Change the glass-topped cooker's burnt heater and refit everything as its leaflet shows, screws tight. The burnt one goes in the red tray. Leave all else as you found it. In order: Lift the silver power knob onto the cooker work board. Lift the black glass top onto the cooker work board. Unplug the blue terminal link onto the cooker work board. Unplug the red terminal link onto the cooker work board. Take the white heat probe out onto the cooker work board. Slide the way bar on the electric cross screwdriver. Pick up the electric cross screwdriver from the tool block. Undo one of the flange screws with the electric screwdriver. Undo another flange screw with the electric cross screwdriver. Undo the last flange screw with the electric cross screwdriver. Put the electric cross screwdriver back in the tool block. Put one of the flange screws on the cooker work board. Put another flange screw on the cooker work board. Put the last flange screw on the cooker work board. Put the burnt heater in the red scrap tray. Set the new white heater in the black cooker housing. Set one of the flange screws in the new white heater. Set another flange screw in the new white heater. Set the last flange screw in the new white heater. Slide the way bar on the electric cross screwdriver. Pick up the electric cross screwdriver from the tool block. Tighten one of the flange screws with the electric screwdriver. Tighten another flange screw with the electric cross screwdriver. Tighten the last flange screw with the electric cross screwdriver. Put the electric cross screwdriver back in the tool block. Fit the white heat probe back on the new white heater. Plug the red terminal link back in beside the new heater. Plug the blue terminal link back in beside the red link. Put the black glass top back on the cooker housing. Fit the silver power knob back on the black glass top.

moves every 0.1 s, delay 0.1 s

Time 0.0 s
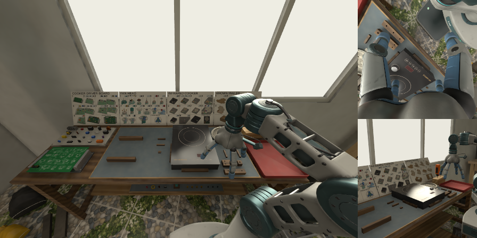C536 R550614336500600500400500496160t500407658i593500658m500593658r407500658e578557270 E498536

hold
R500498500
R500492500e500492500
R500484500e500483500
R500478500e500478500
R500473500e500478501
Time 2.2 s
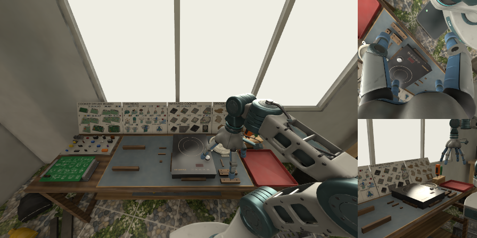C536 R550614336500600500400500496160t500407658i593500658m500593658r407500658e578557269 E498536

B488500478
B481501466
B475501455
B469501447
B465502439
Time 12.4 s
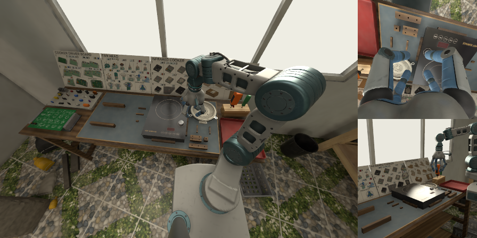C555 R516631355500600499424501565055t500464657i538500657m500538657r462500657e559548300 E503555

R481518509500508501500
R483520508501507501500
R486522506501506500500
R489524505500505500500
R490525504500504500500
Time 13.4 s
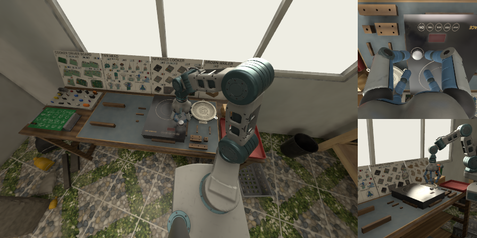C555 R503656361500600500438500579056t500462658i538500658m500538658r462500658e543552315 E503555

hold
hold
hold
hold
R500507500
R500514500
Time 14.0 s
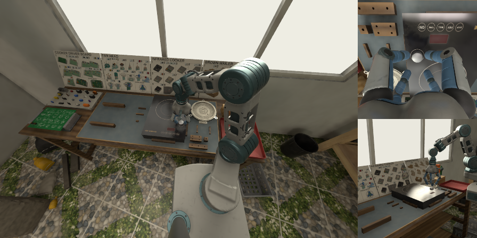C555 R503659361500600500438500579056t500462658i538500658m500538658r462500658e542552316 E503555

R500519500
R500520499
R500518499
R500514499
R500507500
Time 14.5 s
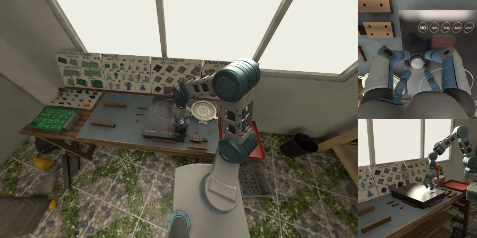C555 R503668361500600500438501579056t500462658i538500658m500538658r462500658e539555320 E503555

R500502500
hold
Rt500499500
hold
Rm500501500
R500501500r499500500
Rt500505500i495500500m500495500r505500500
hold
Rt500505500i495500500
Rt500505500i495500500m500495500r505500500
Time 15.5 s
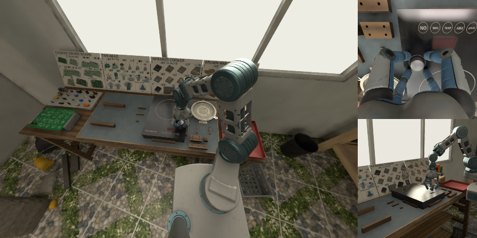C555 R503669361500600500438500579049t500466657i534500658m500534657r465500657e538555321 E503555

Rt500505500i495500500m500495500r505500500
Rt500505500i495500500m500495500r505500500
Rt500505500i495500500m500495500r505500500
Rt500505500i495500500m500495500r505500500
Rt500505500i495500500m500495500r505500500
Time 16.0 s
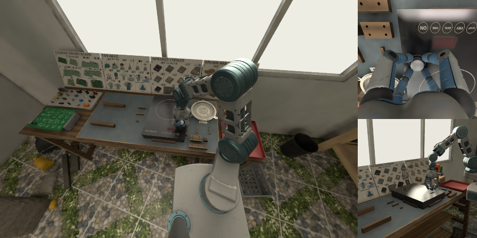C555 R503669361500600500438500579034t500474658i528500658m500527657r472500657e538555321 E503555

Rt500501500i495500500m500495500r505500500
Ri495500500m500499500r505500500
Rt500507497i491500496m500491496r508500496
Rt500519491i475500486m500474486r525500486
Rt500529483i461500473m500461473r539500473
Rt500530481i458500469m500458469r542500469
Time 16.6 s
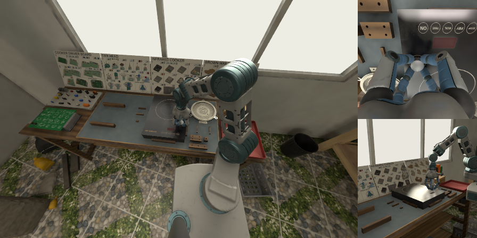C555 R503669361500600500438500579027t500477657i523500657m500523657r477500657e538555321 E503555

Rt500529482m500458470
Ri459500470r541500470
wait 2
R501499499
R503497498
R503492498
R503488498
R503492498
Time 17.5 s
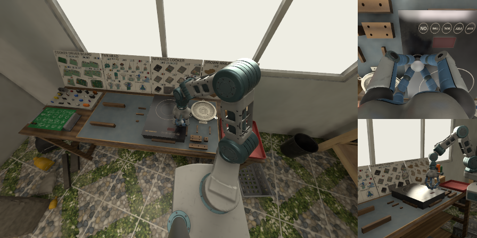C555 R504667360500600500438500579027t500478656i523500657m500523657r477500656e539554320 E503555

hold
hold
hold
R502489499
R506480496
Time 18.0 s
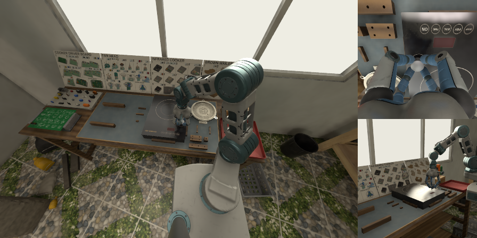C555 R505666360500600500438500579027t500477656i523500657m500523657r477500656e540554319 E503555

R520483488
R535492479
R543497475
R545499474t500525485i462500472r538500472
R545499474
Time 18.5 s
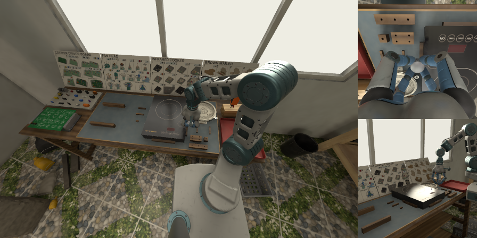C555 R520660351500600500438500579022t500480655i520500656m500521656r480500655e552549308 E503555

R546499474e536497470
R546499473e536499469
R546500473e532500467
R544503474e527500468
R543508475e521500472
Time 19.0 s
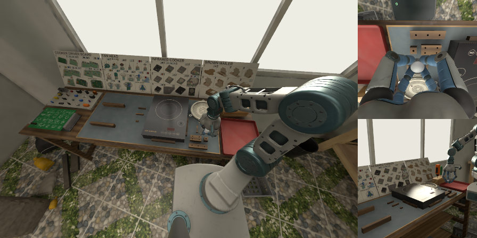C555 R544659337500600500438500579023t500479655i521500656m500521656r479500656e571548291 E503555

R538520478e512503485
R530533483
R518539489
R509538495
R503531499i459500470
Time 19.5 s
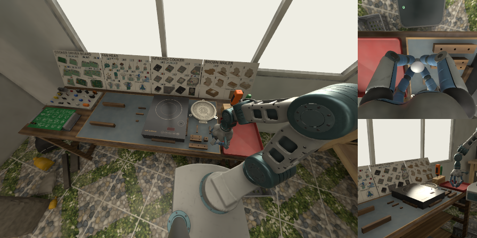C555 R559673328500600499438500579024t500478656i522500656m500521656r479500656e575549288 E503555

R500521500
R500514500
R500510499t500521489i468500479m500468479r531500480
R500506500t500507497i488500495m500488495r511500495
Rt500499500i501500500m500501500r499500500e504513478
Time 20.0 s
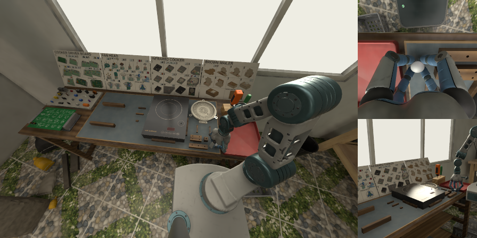C555 R560683327500600500438500579024t500478656i522500656m500522656r479500656e571552299 E503555

Rt500497500i503500500m500503500r497500500
Rt500496500i504500500m500505500r496500500
Rt500490500i510500500m500511500r489500500
Rt500490501
Rt500494501r493500501
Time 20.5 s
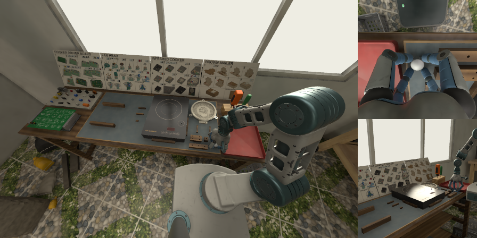C555 R560683327500600500438501579041t500470656i530500657m500530657r471500657e572556293 E503555

Rt500498501r497500501
hold
hold
hold
R500488500
R500475500
